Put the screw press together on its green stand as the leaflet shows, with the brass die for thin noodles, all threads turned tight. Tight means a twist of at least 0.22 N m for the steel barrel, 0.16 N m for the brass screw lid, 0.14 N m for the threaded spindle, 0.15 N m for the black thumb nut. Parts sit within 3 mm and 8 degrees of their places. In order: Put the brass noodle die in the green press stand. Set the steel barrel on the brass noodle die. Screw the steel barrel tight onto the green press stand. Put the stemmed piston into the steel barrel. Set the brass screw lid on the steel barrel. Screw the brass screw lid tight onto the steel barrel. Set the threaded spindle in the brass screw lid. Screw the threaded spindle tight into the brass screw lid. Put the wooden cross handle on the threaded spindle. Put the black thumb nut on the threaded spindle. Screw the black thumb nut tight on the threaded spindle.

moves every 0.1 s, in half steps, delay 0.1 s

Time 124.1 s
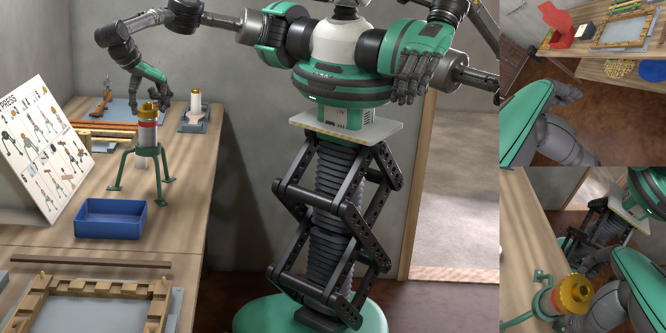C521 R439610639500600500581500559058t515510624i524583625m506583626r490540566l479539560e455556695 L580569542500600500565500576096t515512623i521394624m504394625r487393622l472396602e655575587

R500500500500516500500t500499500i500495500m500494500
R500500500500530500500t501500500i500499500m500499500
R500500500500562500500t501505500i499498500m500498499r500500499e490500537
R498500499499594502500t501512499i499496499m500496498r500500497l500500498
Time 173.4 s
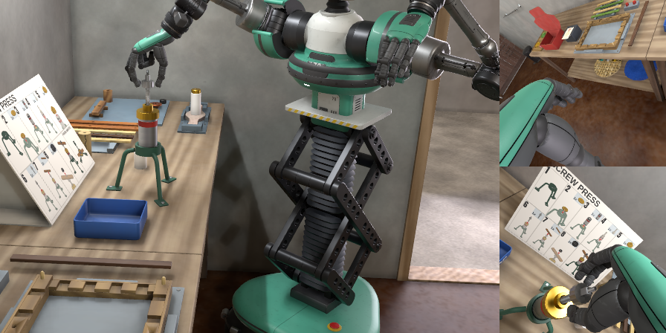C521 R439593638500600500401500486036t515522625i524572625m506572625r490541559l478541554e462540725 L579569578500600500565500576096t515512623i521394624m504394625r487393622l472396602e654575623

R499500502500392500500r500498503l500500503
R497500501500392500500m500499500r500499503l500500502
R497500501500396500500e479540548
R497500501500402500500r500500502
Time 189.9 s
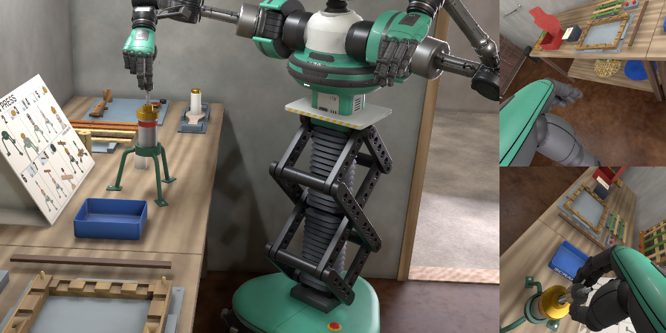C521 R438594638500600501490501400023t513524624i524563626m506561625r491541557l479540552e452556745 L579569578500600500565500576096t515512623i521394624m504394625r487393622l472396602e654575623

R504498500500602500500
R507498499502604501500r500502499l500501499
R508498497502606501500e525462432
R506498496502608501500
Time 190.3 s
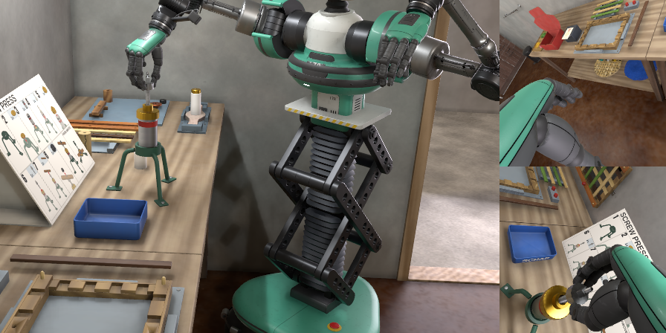C521 R438594639501600500425501434022t513525624i524563626m506561625r490542556l478541551e454549741 L579569579500600500565500576096t515512623i521394624m504394625r487393622l472396602e654575623

R508496497501588503500
R507496494501546503500
Rt507513497
hold
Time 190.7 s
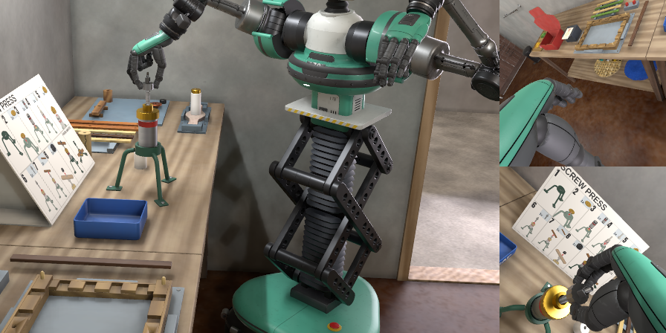C521 R438594639500600500401500488022t512525624i524563626m506562625r490543556l478541551e459544728 L579569579500600500565500576096t515512623i521394624m504394625r487393622l472396602e654575623

hold
R507496494500494500500t504507499i499494499m500496499
R507496494500486500500t500501500i500499500m500499500
R505498493500470500500t499499500i500501500m500501500
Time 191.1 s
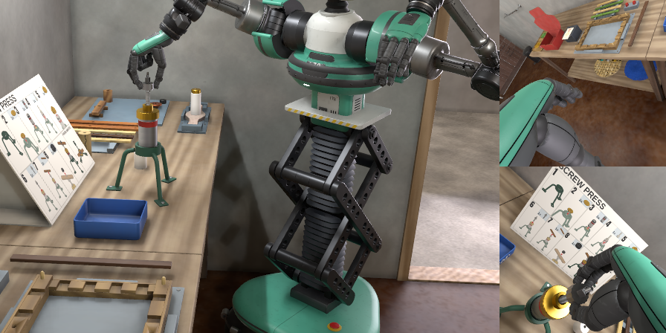C521 R438594639500600500401500488023t513525624i524564626m506562625r490543556l478541551e459545728 L579569579500600500565500576096t515512623i521394624m504394625r487393622l472396602e654575623

R505498493502452501500t499498500m500501500
R504498495502428501500t500498499i500502499m500501499e482510551
R503498499500408500500t500497500i500503500m500501499
R499498502500400500500t501497500i500507500m500506499r500499502l500499501
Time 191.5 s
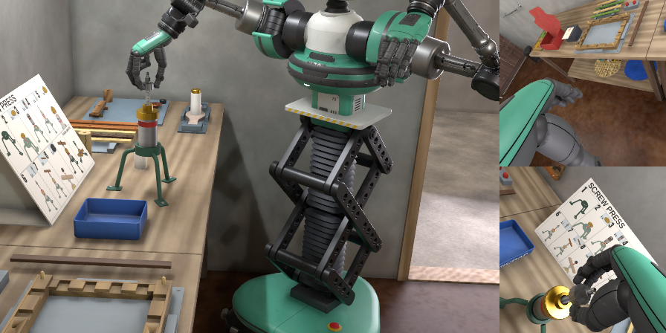C521 R439594638500600500408500462027t512523624i524565626m505565626r490543556l478541551e456546736 L579569578500600500565500576096t515512623i521394624m504394625r487393622l472396602e654575623

R499498502500398500500t502499501i500505500m501506499r500498506l500498505
R498498499498400499500t502501500r500499504l500499504e490530528
R498500499498402499500m501501500r500500505l501499506
R498500499500402500500r500499505
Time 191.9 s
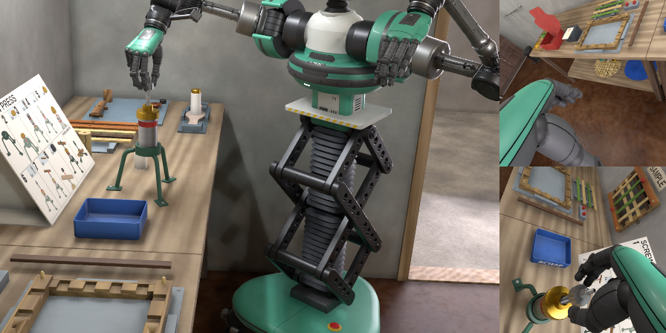C521 R439594638500600501467501406035t514521624i524571626m506571625r490541560l478540554e452553745 L579569579500600500565500576096t515512623i521394624m504394625r487393622l472396602e654575623

R498500499500398500500t501501500l501499504
R498502499500398500500r500499503l500500502
R500502500500398500500r500500502
R503500499500408500500l500500501e530502402
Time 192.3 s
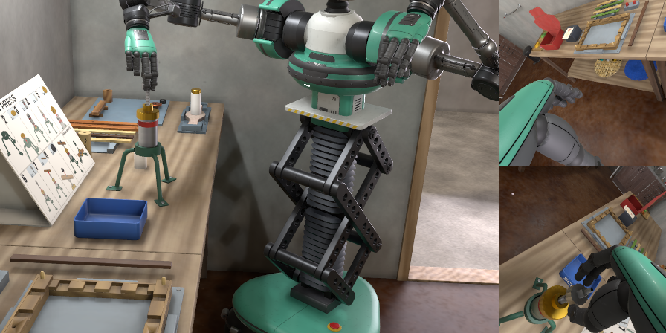C521 R439594638500600501540501408034t515522624i524571626m506571625r490540565l479539559e452560737 L579569579500600500565500576096t515512623i521394624m504394625r487393622l472396602e654575623

R503500499500422500500
R502500501501434503500
R502500501502458501500
R502500501502484501500
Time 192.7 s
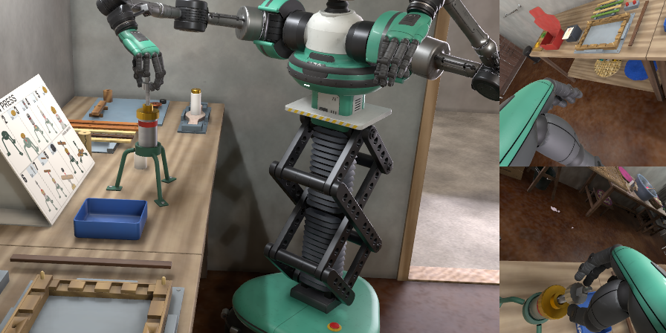C521 R439594638500600499585499447034t515522624i524571626m506571625r490540566l478539560e460560716 L579569578500600500565500576096t515512623i521394624m504394625r487393622l472396602e654575623

hold
hold
hold
hold
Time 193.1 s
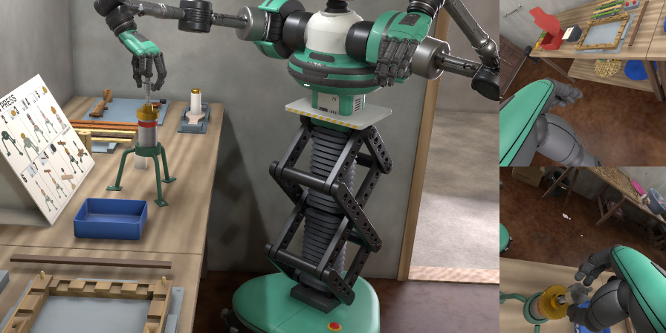C521 R439594638500600500588500453034t515522624i524571626m506571625r490540566l478539560e462560712 L579569578500600500565500576096t515512623i521394624m504394625r487393622l472396602e654575623

Rt500505500i500494500m500495500
Rt500501500
Ri500494500m500495500
Rt500499500i500494500m500495500
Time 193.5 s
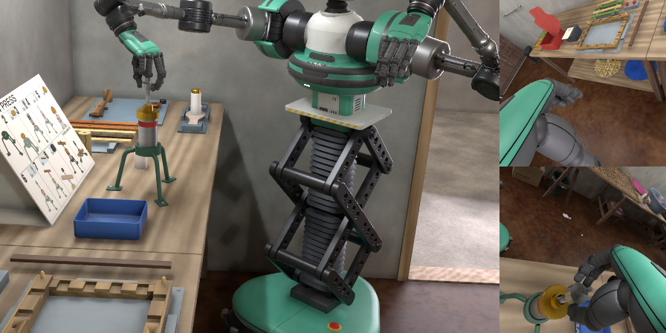C521 R439594638500600500588500453029t515523625i524567626m506568625r490540566l478539560e462560712 L579569578500600500565500576096t515512623i521394624m504394625r487393622l472396602e654575623

Ri500494500m500495500
Ri500499500m500495500
Rm500495500
Rm500495500
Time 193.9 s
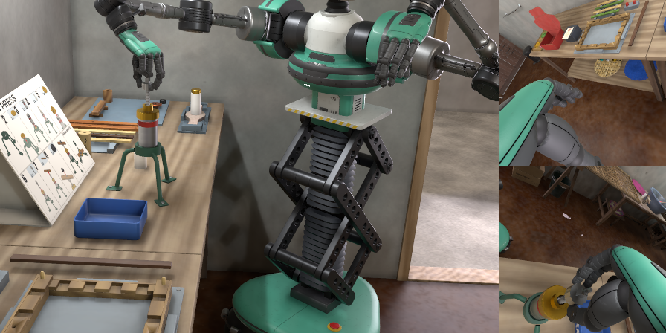C521 R439594638500600500588500453026t515521625i524563626m506563625r490540566l478539560e462560712 L579569578500600500565500576096t515512623i521394624m504394625r487393622l472396602e654575623

Rt500505499i499496499m500499499
Rt501509498i499494498m500497498r500500498l500500498
Rt501512498i499493498m499496497r500500497l501500497
hold
R499498502500508500500t501510498r500500497l501501497
R499498502500524500500r500500497
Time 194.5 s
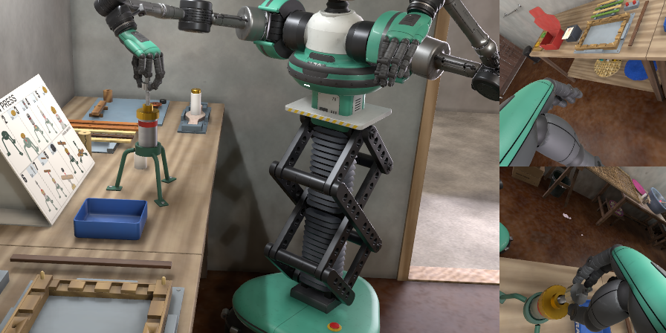C521 R439594638500600500588500453023t515523624i524563626m506560625r490540563l479539557e462560712 L579569578500600500565500576096t515512623i521394624m504394625r487393622l472396602e654575623

R497498501500546500500l501500498
R497498501500572500500t502511498i499493498r500500497l500500498e458500602
R499498502498592499500t502512498i498492498m500495498l500500498
R499498502498602499500t502513497i498491497m500494498r500500497l500500498
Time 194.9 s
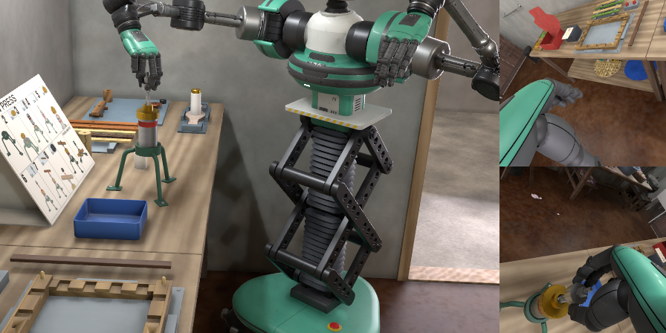C521 R439594638499600501568501427023t514524624i524563626m506560625r490540561l479540555e455560726 L579569578500600500565500576096t515512623i521394624m504394625r487393622l472396602e654575623

R501498503498606499500r500501497l500501498e486474588
R502498501498604499500
R504498502498600499500
R504498502498600499500r499501499l500501499
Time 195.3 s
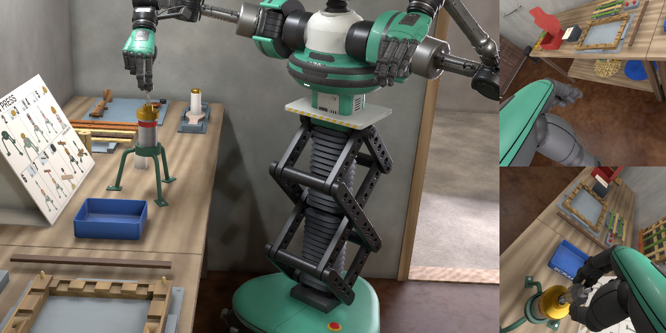C521 R438595638500600501498501400022t513524624i524562625m506560625r491541557l479540552e452556744 L579569578500600500565500576096t515512623i521394624m504394625r487393622l472396602e654575623

R504498500500600500500e513458486
R507498499500604500500
R507498499501608503500t505513498r500502499
R507498499502608501500e529466423
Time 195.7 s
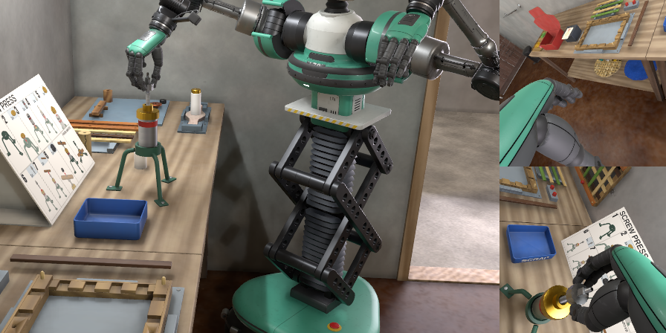C521 R438595639501600500423501436022t512524624i524562625m506561625r490542556l478541551e454548742 L579569579501600500565500576096t515512623i521394624m504394625r487393622l472396602e654575623

R508498497500606500500
R508498497501574503500
R509498495501530503500
hold
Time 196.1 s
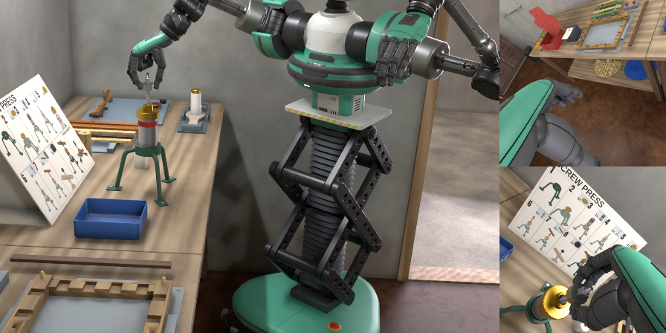C521 R438595639500600500400500493022t513525624i524563626m506561625r490543556l478541551e459544728 L579569579500600500565500576096t515512623i521394624m504394625r487393622l472396602e654575623

R506498496500500500500
Rt505510498i498492498
R507498494500496500500t502504499i499496499m500497499
R507498494500488500500t500499500i500501500m500501500
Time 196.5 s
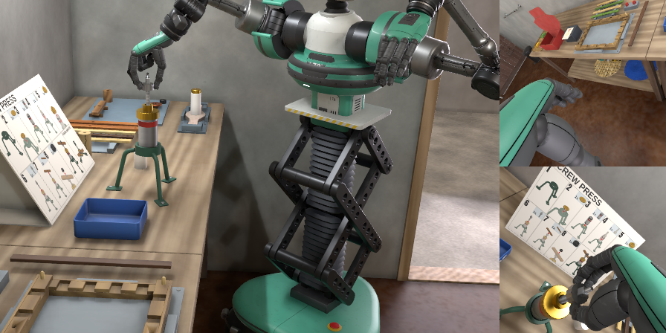C521 R438595639500600500400500494022t513525624i524563626m506561625r490543556l478541551e460543727 L579569579500600500565500576096t515512623i521394624m504394625r487393622l472396602e654575623

R505498493500472500500m500501500
R505498493500456500500t500498500i500501500m500501500
R503498497500432500500t500497500i500502500m500501500e481506553
R503498499500410500500t500495500i500505500m500503499
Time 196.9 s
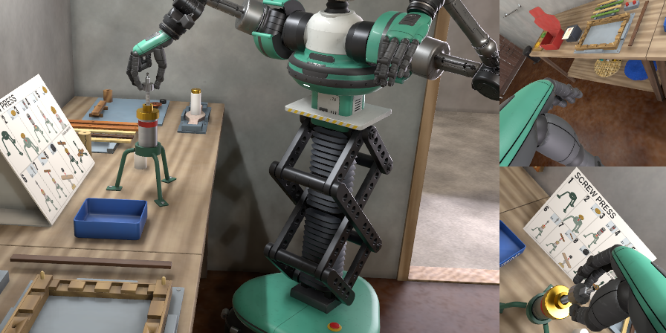C521 R439595638500600500405500469027t513523624i524565626m505566626r490543556l478541551e458545731 L579569578500600500565500576096t515512623i521394624m504394625r487393622l472396602e654575623

R500498500500398500500t501498500i500506500m501506499r500499502l501498503
R500500500500396500500t502501500m501506499r500498506l500498505
R498500499500398500500r500498504l500499504e486534531
R498500499500400500500m500501500r500498506l500500502
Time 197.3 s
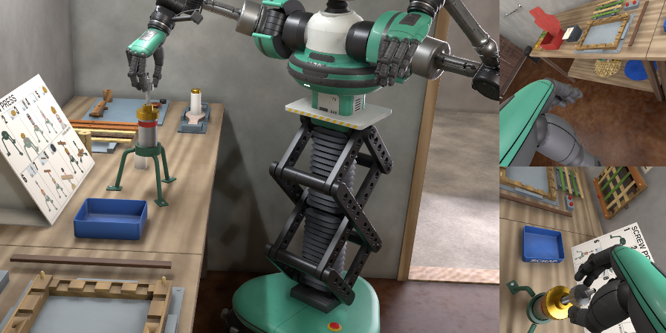C521 R439595638500600501444501417035t513521624i524571626m506571625r490542558l479540553e453550744 L579569579500600500565500576096t515512623i521394624m504394625r487393622l472396602e654575623

R498500499498400499500m500499500r500499505l500500502
R498500499498400499500i500499499r500499505
R498500499500398500500r500500502e506526441
R500502500500398500500r500500501l501500502
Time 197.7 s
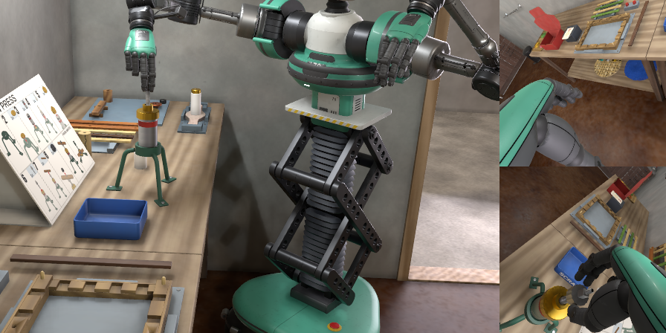C521 R439594638500600501524501403034t515522624i524571625m506571625r490540565l478540557e452558742 L579569579500600500565500576096t515512623i521394624m504394625r487393622l472396602e654575623

R503500499498422499500
R503500499500464500500
Rl500500501
Rt500502500
